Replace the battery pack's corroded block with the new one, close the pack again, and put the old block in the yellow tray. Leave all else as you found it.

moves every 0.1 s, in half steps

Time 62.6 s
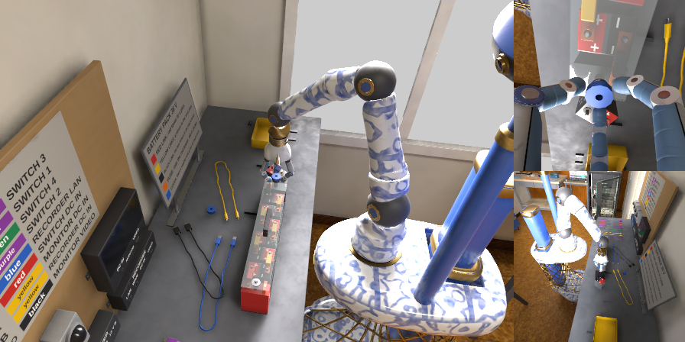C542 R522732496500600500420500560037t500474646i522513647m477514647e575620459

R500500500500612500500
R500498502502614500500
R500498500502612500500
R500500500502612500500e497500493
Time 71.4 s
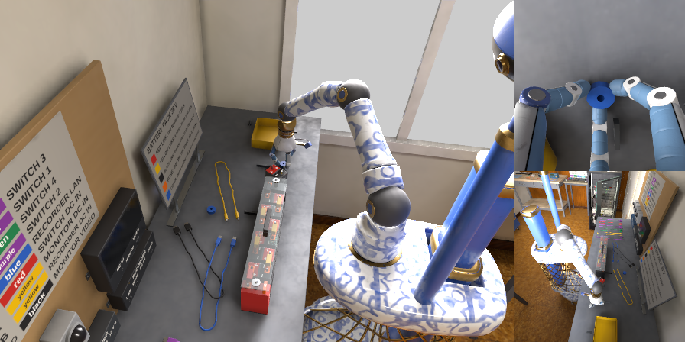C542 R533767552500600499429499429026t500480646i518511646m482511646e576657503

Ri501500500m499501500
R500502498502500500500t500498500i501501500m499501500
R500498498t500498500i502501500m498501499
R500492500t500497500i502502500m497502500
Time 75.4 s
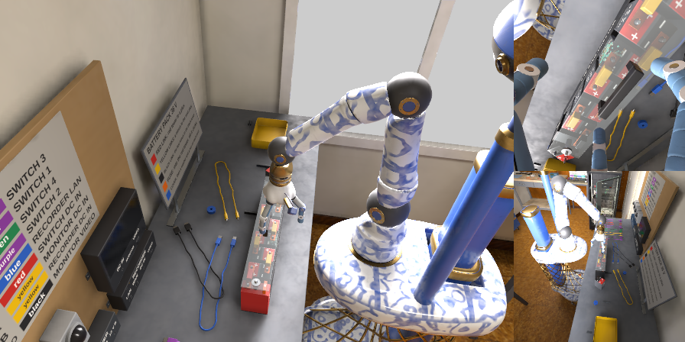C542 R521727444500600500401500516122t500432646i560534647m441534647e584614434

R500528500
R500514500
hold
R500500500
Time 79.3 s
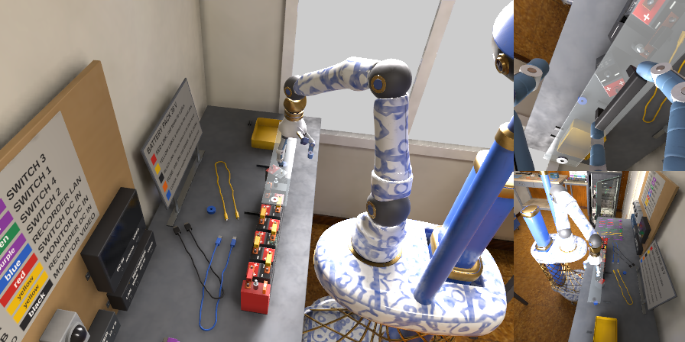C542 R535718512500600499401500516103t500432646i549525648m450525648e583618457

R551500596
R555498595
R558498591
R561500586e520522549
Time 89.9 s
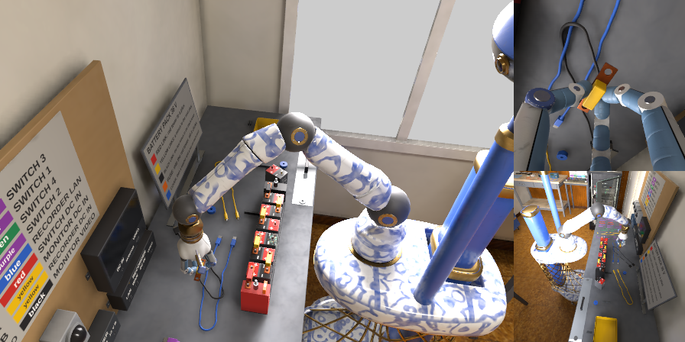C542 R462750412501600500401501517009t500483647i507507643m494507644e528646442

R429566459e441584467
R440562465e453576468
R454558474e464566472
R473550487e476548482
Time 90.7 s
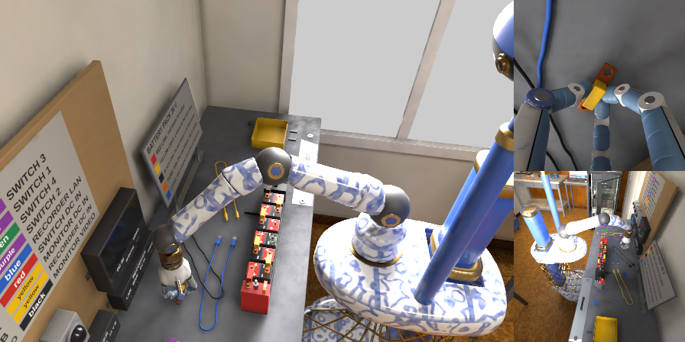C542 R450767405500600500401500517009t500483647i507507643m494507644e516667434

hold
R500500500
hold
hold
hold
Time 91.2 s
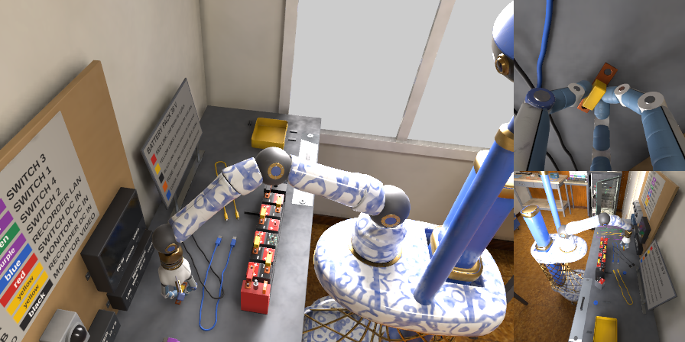C542 R450767405500600499401500517009t500483647i507507643m494507644e516667434

R500500500
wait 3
Rt500513494i492492495m508492494
R500502500500500502500t500506497i496496497m504496497
R502502500501500504500t500499500i501500500m500500501
R500502500502500502500m499500500
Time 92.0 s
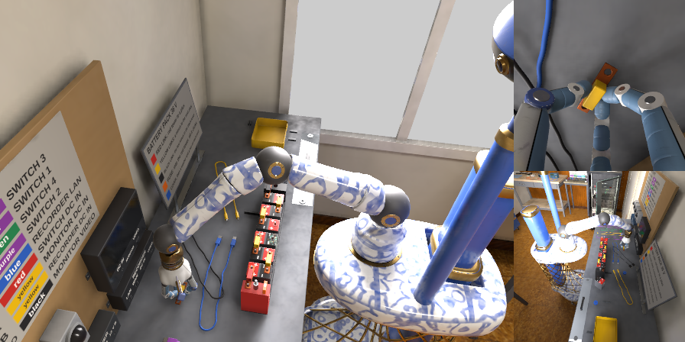C542 R450767405499600500401499517010t500482647i507508644m494508644e516666434

R500502500502500498500t500498500i501501500m498501500
R500500500t500498500i502501500
R500492500t500497500i503501500m497501500
R500474500t500494499i510504501m489504501
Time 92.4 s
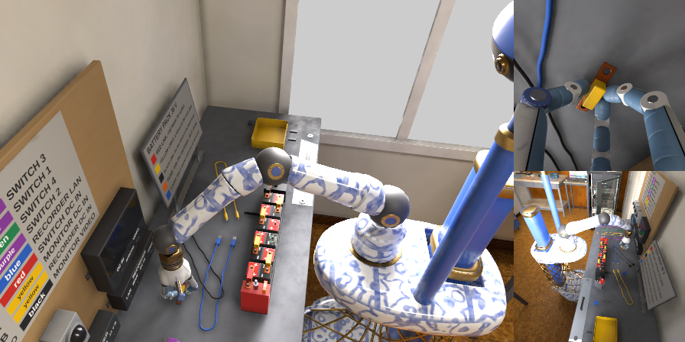C542 R450766405500600500401500517015t500479647i509509644m492509644e516667434

R507454503t500496500i510503502m489503502
R527438513i509503502m490503502
R552430527i506501502
R568430536m497501501
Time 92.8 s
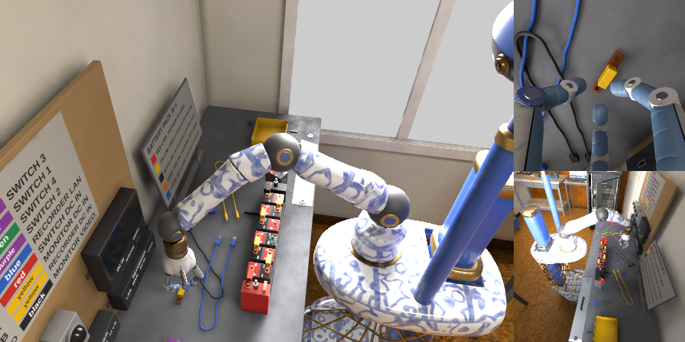C542 R455754407499600500401499516032t500475647i519512646m481512646e522655437

R577434538500500498500
R579438538
R581440539m499500500
R583438541e579432530
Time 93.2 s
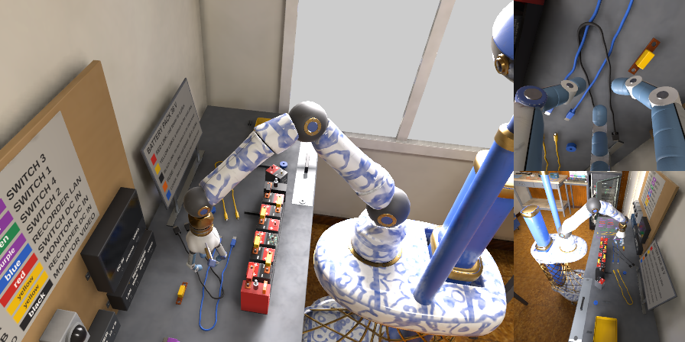C542 R472741416499600500401499516034t500475647i521512646m479513647e537637443

R583440541e582440525
R586450543e586442512
R590462544497498496500e590446501
R592474545e588454493
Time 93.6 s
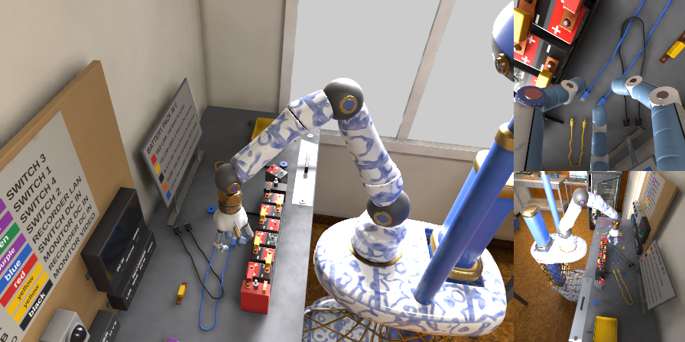C542 R491730425499600500401499515034t500475647i521512646m479513647e557623446

R588486542500500498500e581464488
R567500532
R540510519
R516510509
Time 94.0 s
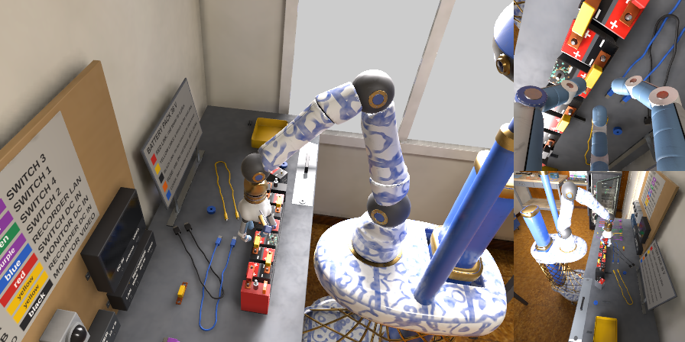C542 R505729432499600500401499515034t500475647i521512646m479513647e569618444

hold
hold
hold
R500520498
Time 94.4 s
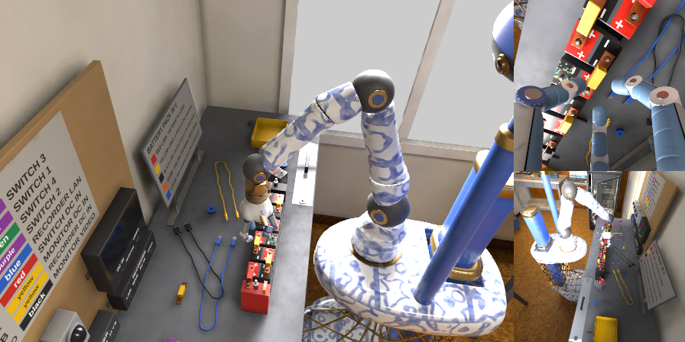C542 R505730432500600500401500515034t500475647i521512646m479513647e569618444

R500540498500502498500
R498546498
R500540498
R502522500
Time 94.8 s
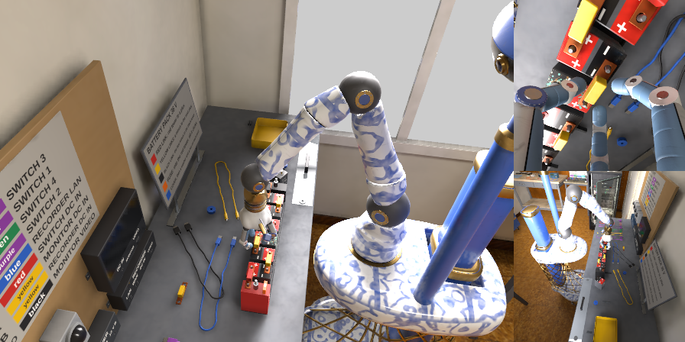C542 R505739432501600500401501516034t500475647i521512646m479513647e563621447

R500506500500500502500
hold
hold
Rt500506500i496498500m504497500
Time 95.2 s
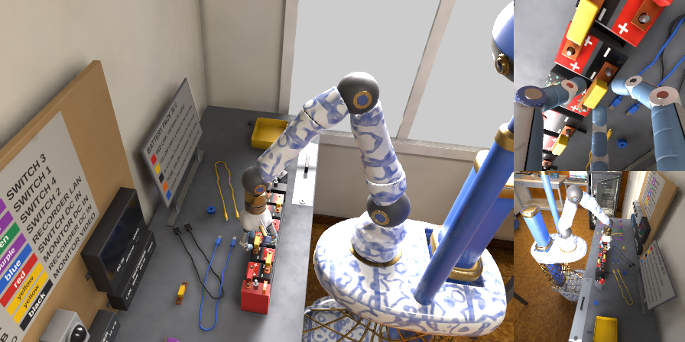C542 R505740432500600500401500516034t500475647i521512646m479513647e562621447

hold
Rt500506500i496497500m504497500
Rt500506500i496497500m504497500
Rt500506500i496497500m504498500
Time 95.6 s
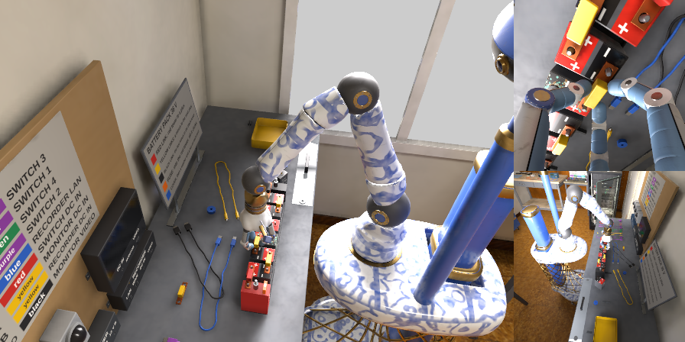C542 R505740432500600500401500516022t500482647i517510647m483510647e562621447

Rt500501499i498499500m502499500
Rt500506497i494496497m506496497
Rt500510494i488492493m511492493
Rt500515493i484490490m515490491
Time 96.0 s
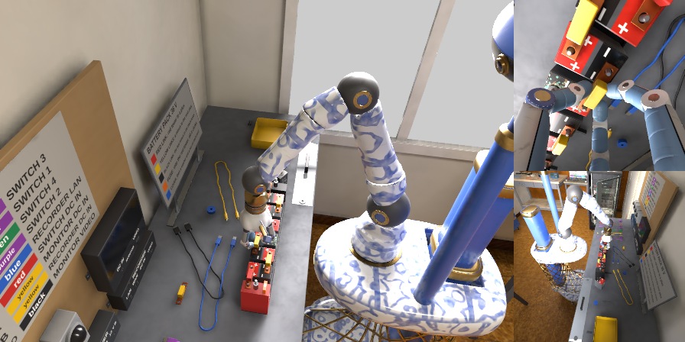C542 R505740432500600500401500516014t500483646i511509645m489509645e562621447

Ri488491493m511491493
Ri491492494m510492494
hold
hold
R500480500
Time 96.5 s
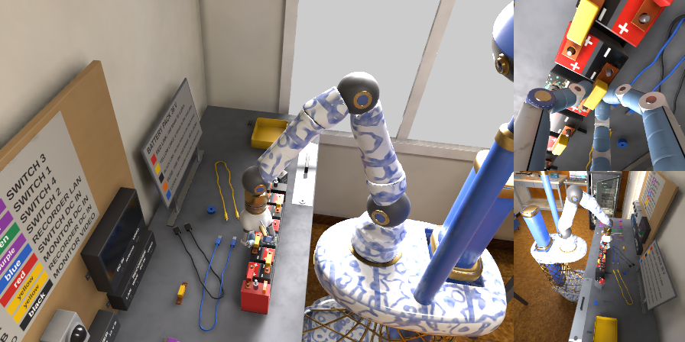C542 R505740432500600500401500516010t500484647i507508643m493508643e562621447

R498462500
R493450505
R483448516
R460462534
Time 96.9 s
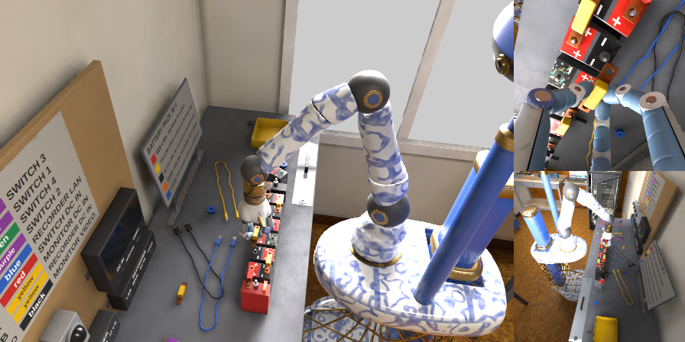C542 R504730433500600500401500516010t500484647i507508643m493508643e568619445

R435482553
R423510564
R422534562
R431554556
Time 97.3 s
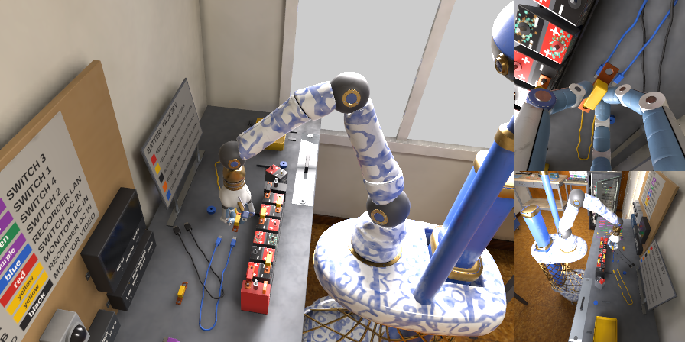C542 R488731445501600499401501516010t500484647i507508643m493509643e557626454

R435568553
R437576551e433564543
R438578551e436570539
R440576550e441572532
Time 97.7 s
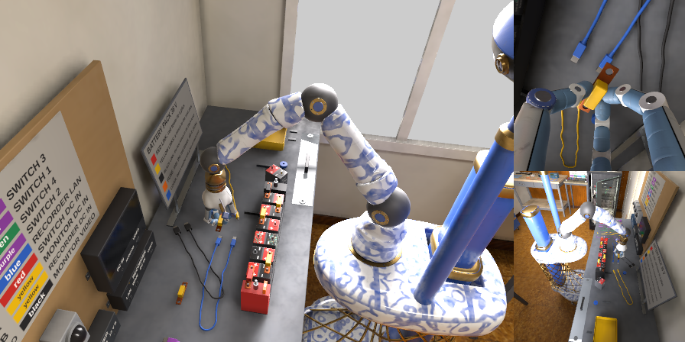C542 R474746457501600499401501517010t500484647i507508643m493509643e542640463

R444574546e446572525
R453570540e453568519
R463564530e462560513
R479554516502498502500e475544507
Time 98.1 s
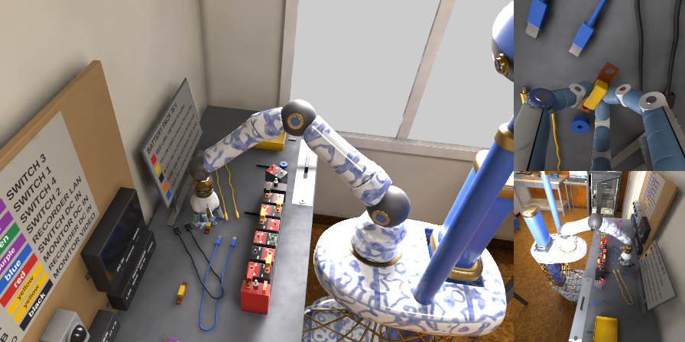C542 R464761466501600499401501517010t500484647i507508643m493509643e532655467

R491542504
R498522500
R500506500
hold
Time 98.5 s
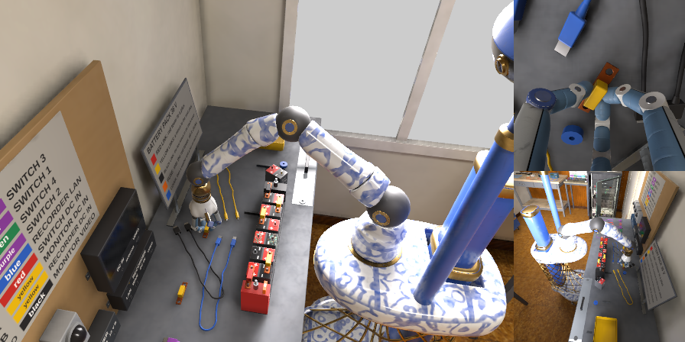C542 R463767466501600500401501516010t500484646i507508643m493509643e529658468

hold
Rt500496499i504502500m496502500
Rt500489503
Rt500488504
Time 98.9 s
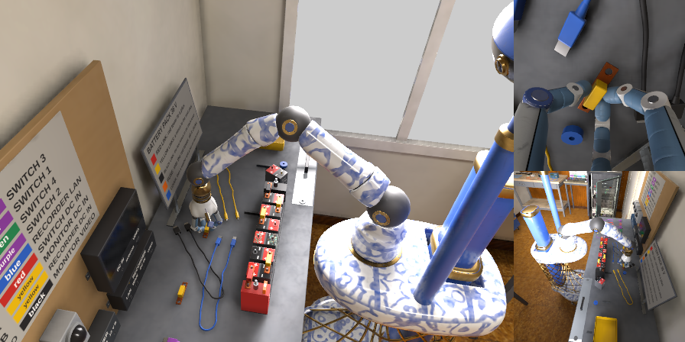C542 R463767466500600500401500516015t500480647i508510643m492510643e529658468

Rt500488503i504502500m496502500
Rt500488502i504501499m496501499
Rt500488502i504501499m496501499
Rt500488501i504502499m496502499
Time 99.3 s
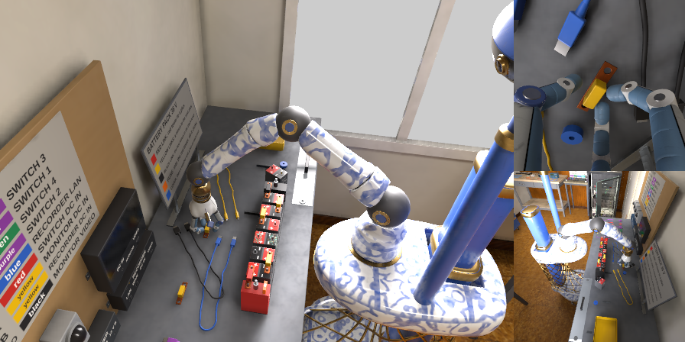C542 R462767466500600500401500516028t500468650i513511642m487511642e529658468

Rt500488501i504502500m496502500
Rt500487501i505503501m495503501
Rt500487501i505503501m495503501
Rt500487500i505503501m495503501
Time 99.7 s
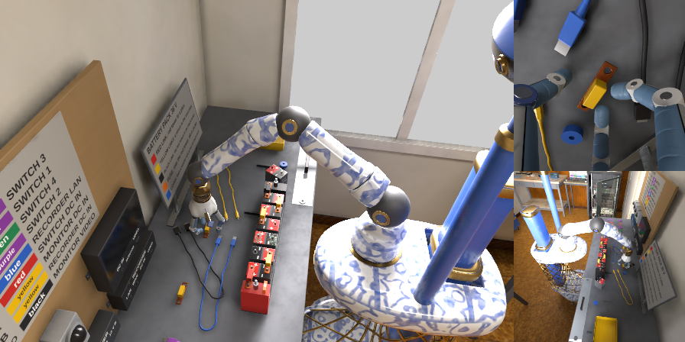C542 R463767466501600500401501516044t500455651i518514642m482514642e529658468

Rt500487500i505503501m495503501
R502500500t500487499i505503500m495503500
R502482500t500487498i503502500m497502500
R502460500t500487498
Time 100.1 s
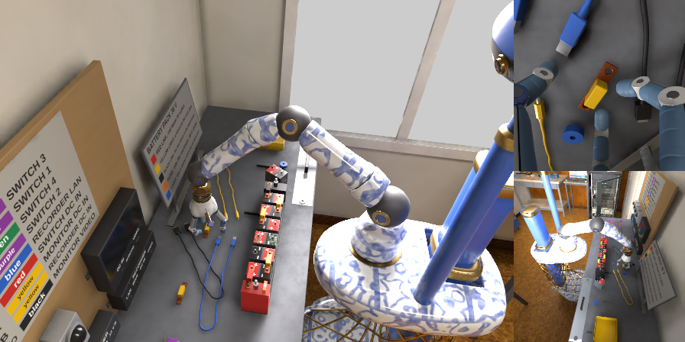C542 R463766466501600500401501516063t500439650i523517643m477517643e530657468

R511436492t500488498i501499502m499499502
R523420483i499497501m501497501
R536414477t500494499i499496502m501496502
R543414471t500495499m500498501
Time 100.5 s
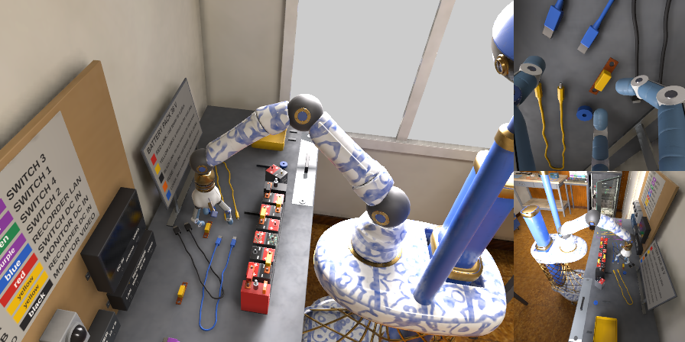C542 R467750463500600500401500516070t500427648i523515644m477515644e537646465

R549416468t500495499i500499501m500499501
R552422465t500496499i501500501m499500501
R561434460t500496499i501501501m499500501e561442478
R572450453t500497499i501500501m499500501
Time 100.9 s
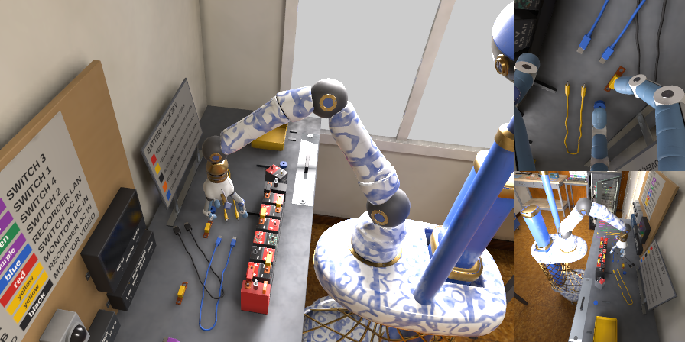C542 R479733456500600501401500516074t500422647i524514646m476514646e550631459

R580470450t500497500
R581486446t500497500
R581498446498500498500t500497499
R576504451t500495498
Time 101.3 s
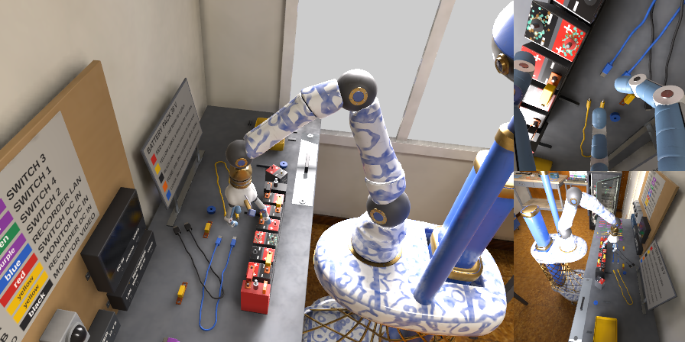C542 R496730444500600501401499516077t500418646i525514646m475514646e564621451

R552512465t500495498
R529518480t500497499
R513514491t500498499
R504506497t500498499
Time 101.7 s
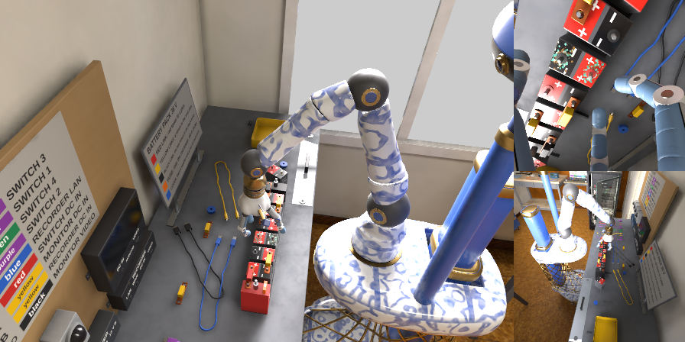C542 R504733439500600500401500516080t500413644i525514646m475514646e567619447

hold
hold
R500518500t500497499
R500536500
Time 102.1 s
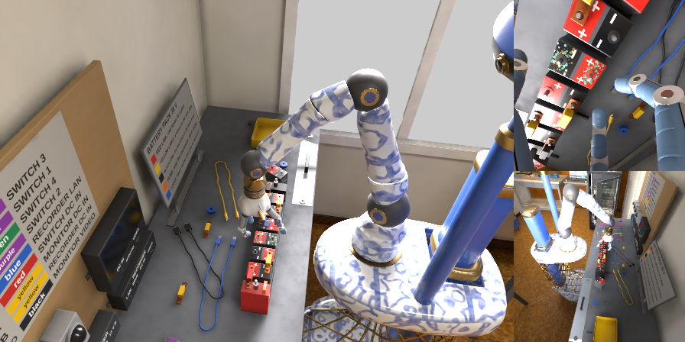C542 R504734439500600500401500516082t500411643i525514646m475514646e566620448

R498550500
R498556500
R500550498
R502538500
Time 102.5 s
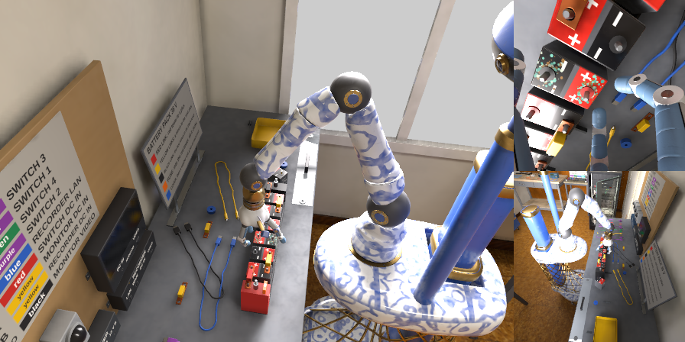C542 R504745439501600500401501516083t500409643i525514646m475514646e558624451

R502520500
hold
hold
hold
hold
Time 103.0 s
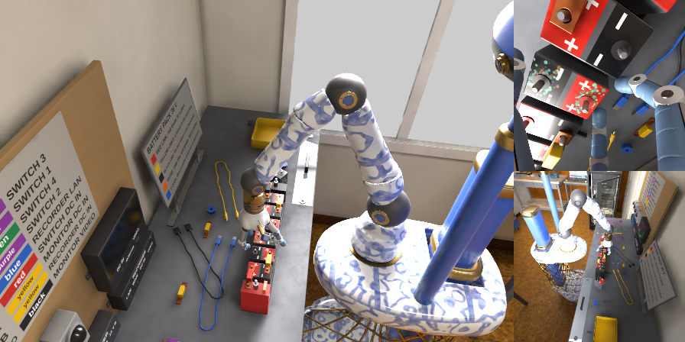C542 R504748439500600500401500516083t500409643i525514646m475514646e557625451

R500500500500500502500t500512504i498499500m502499500
R500500500501500504500t500518504i493496500m507496500
R500498500501500504500t500521503i491495500m509495500
R500498500501500504500t500516503i494497498m506496498
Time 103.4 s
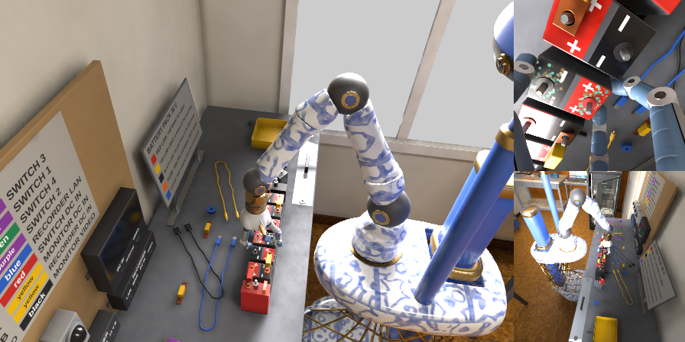C542 R505748439498600500401498516064t500423645i518510646m482511647e558624451

R498500500
R500500500i498499497m502499497
R502500500t500510503i498498498m502498498
R506500499t500511502i497496498m503497498
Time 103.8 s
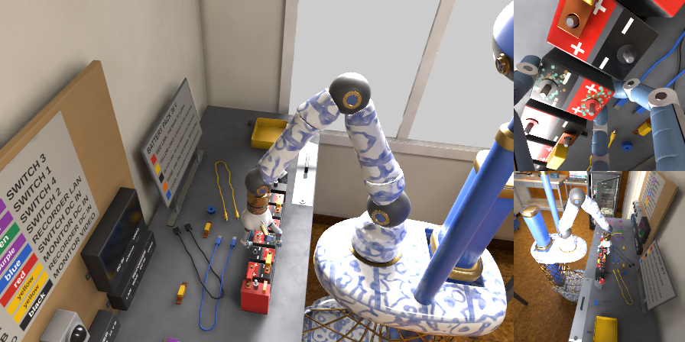C542 R505748439497600501401497516061t500426647i517512644m483512645e559623450

R506500499i497495498m504495498
R506500499t500510502i496494497m505494497
Rt500510502i495492497m506493497
Rt500510502i494491496m507491496
Rt500511502i493490495m508491495
Rt500512502i492490495m508490495
Rt500513502i491489494m509490494
hold
R502496500t500514502i490488493m511489493
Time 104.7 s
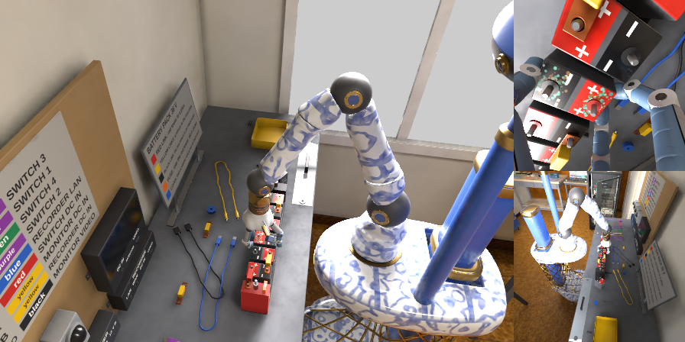C542 R506748439497600501401497516058t500429647i516513644m485513644e559623450

R502482500t500515502i489487493m511488493
R502464500t500516502i488486492m511487492
R500450500t500525500i482483490m516483491
R500436502e539484492
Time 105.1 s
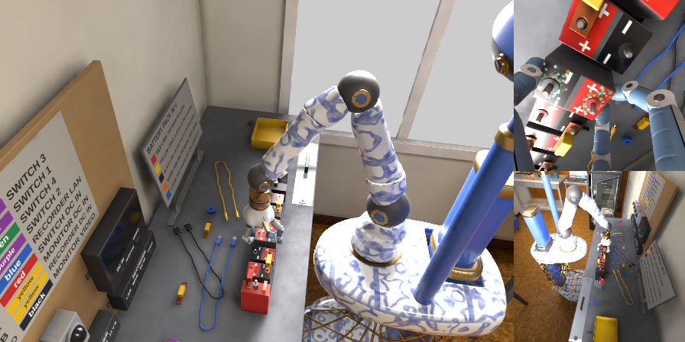C542 R506742439497600501401496516054t500431647i512512644m488512644e564621448

R500424500t500526500i483481489m517482490e546482485
R502416502t500527500i485480488m516481487e548482472
R500406502t500529500m515481487e550482462
R498400511t500531500i486480488m514481487e547484458
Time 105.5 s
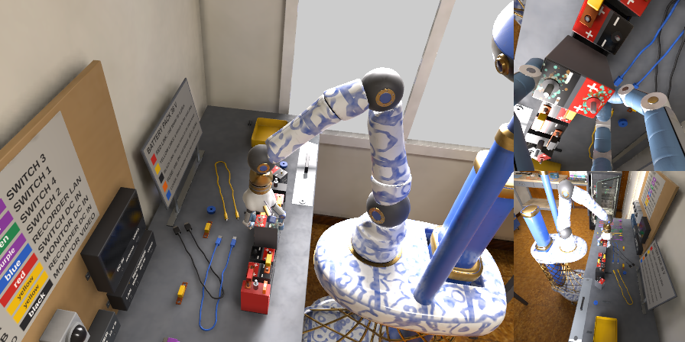C542 R506725439497600501401497515049t500431646i508511644m491511644e576616442

R493406536t500532499i486479486m515480486e535490471
R490424565
R486450588500502498500t500534499i485478485m516479485
R483472601t500536499i484478484m517478484
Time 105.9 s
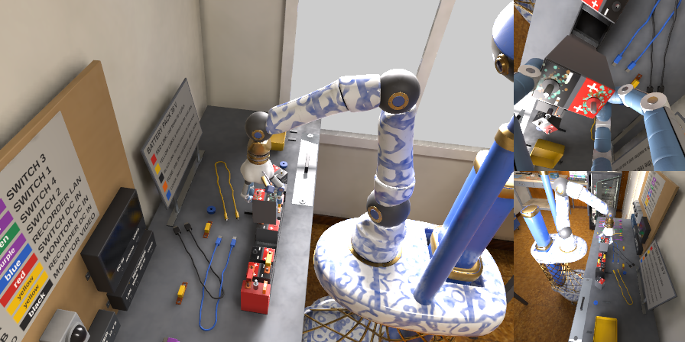C542 R504709451497600500401497516049t500431645i508511644m492511644e580615440

R482484605
R484486607t500538498i483477483m517477483
R486488607t500539497i483476482m518477482
R484490607
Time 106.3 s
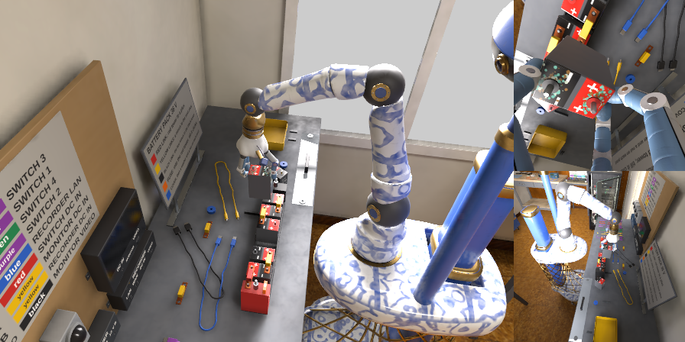C542 R501706475497600500401497516048t500431645i508511644m492511644e576618451

R484492605t500539498i482475481m519476481
R484496605i481474480m519475480
R483508603t500540497i481474479m520475479
R483520601
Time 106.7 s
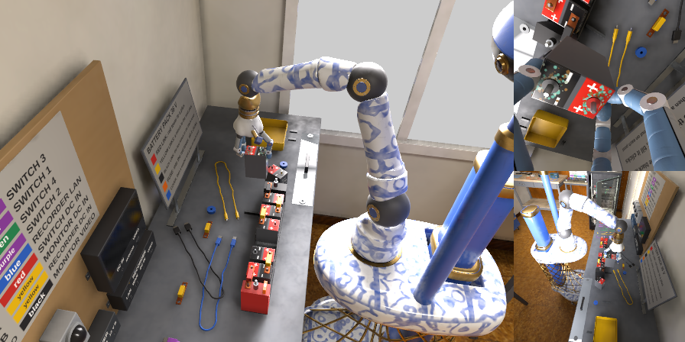C542 R497707498497600500401497516048t500431645i507511644m492511644e570624464

R484532599t500542497i480473478m521474478e471548571
R486542594e471554569
R486556584t500544496i479472477m521473477e469554559
R486568574
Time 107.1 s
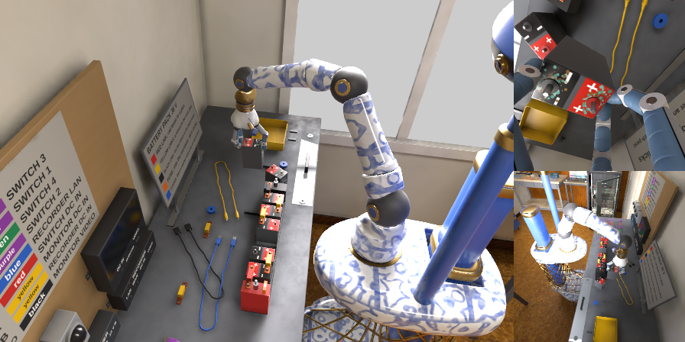C542 R494717518497600500401497516047t500431645i507510644m493510644e564635478

R489576567t500545495i479472475m522473475
R488578563
R489576557
R491572547t500546496i480471476m521472476
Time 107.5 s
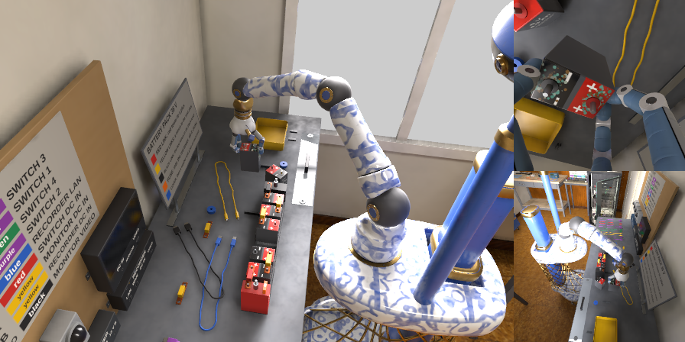C542 R491734533497600500401497516047t500431645i507510644m493510644e557648489

R494564532
R495554517
R497544505
R498532500i481471477m519472477
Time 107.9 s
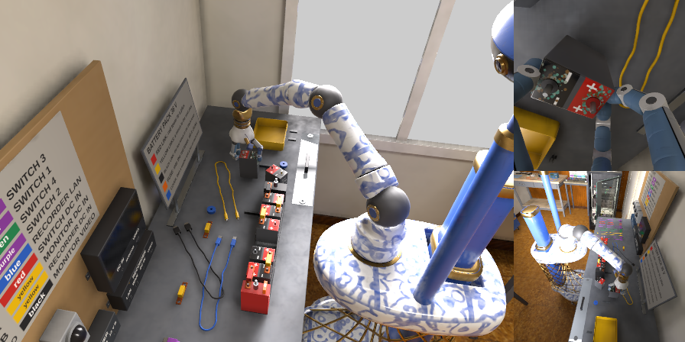C542 R490748538497600500401497517047t500431645i507510644m493510644e554657493

R500516498500498498500
Rt500546496i482471478m518472478
hold
Ri484471479m517472479
Rt500520502i495486492m505487492
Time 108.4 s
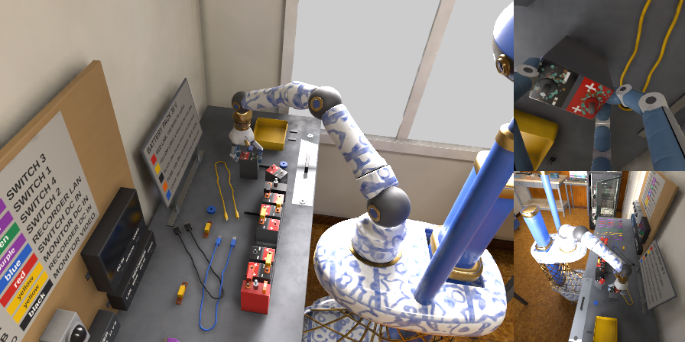C542 R490749538497600501401497516046t500429644i507509643m494509643e554658493

Rt500493501i509505499m491505499
Rt500495502i509506499m491506499
Ri509506498m491506498
R497508496500500500500t500496501i509506498m491506498
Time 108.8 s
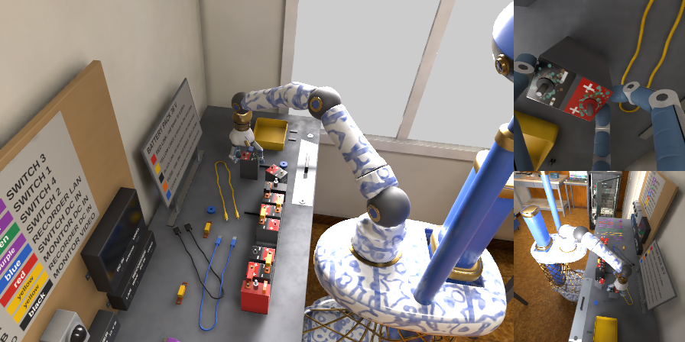C542 R491750538498600500401498516063t500421645i514513641m486513641e554658493

Rt500494499i511507500m489507500
Rt500491498i508505502m492505502
Rt500487495i505502502m495502502
Rt500488495i501500502m499500502
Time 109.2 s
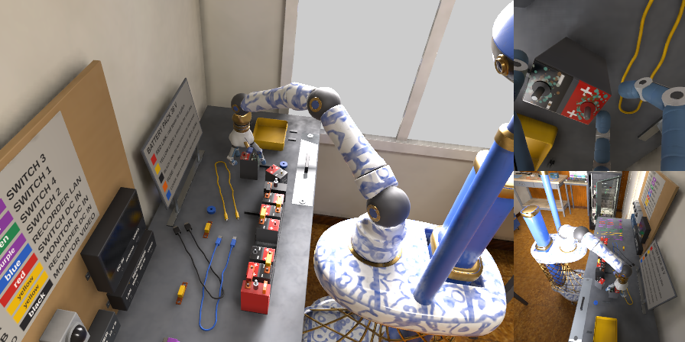C542 R490750538497600500401497516084t500411643i523519641m477519641e553658493

Ri501497503m499497503
Rt500500501i500496504m499497504
Rt500504502i500496503m500496503
Rt500505503
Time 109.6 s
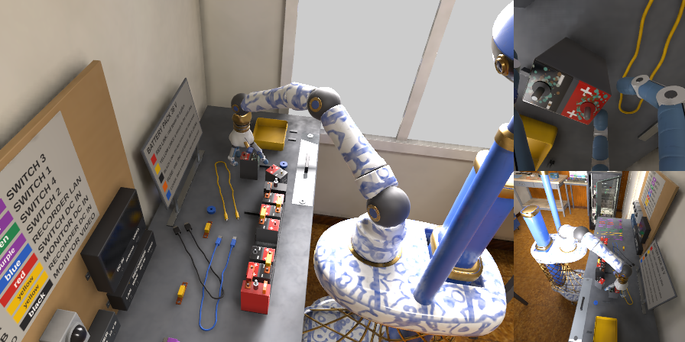C542 R490750538497600500401497516087t500405641i525516645m475516645e553658493

R500496500i500499501m500498501
R500478500m500499501
R502456500
R511432494500506500500
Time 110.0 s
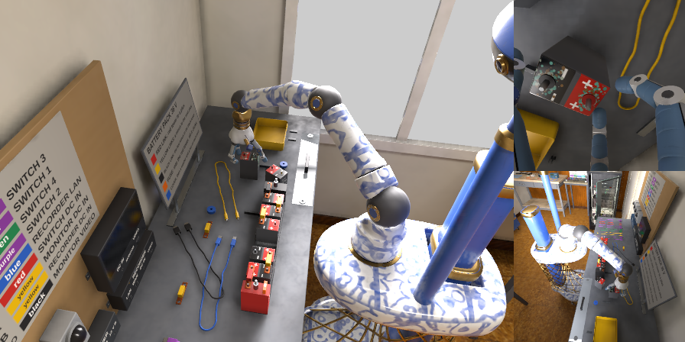C542 R490746538497600501401497516084t500409643i525515646m475514647e554656492

R526416485500516500500i500499500
R550424472500528498500
R570440460497540496500e554424463
R580454452497546496500
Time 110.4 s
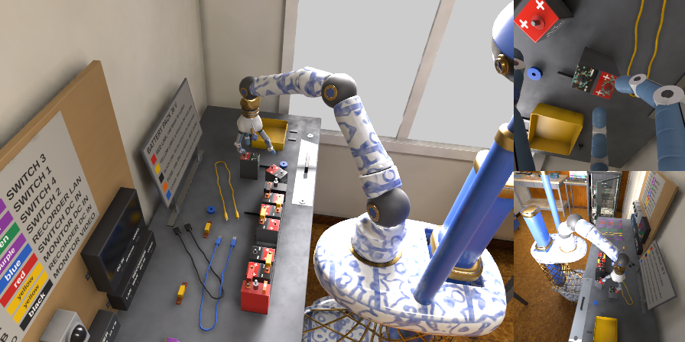C542 R500730532498600501406498535083t500409643i525514646m475514647e563641485

R584466449498548498500
R578494452498544498500
R566522461497534496500
R539540478497520496500
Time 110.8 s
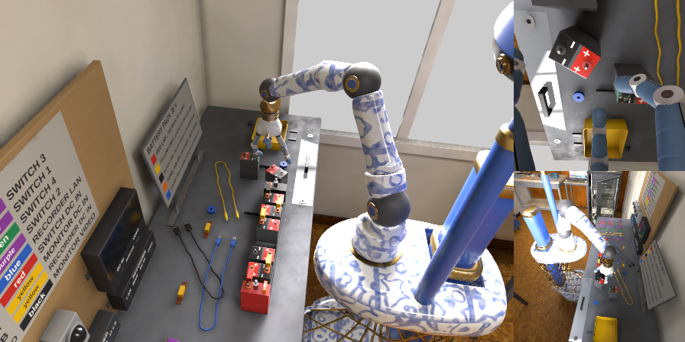C542 R516729522499600501421499562083t500409643i525514646m475514647e572629475

R513540491
R500526500
R500508500
hold
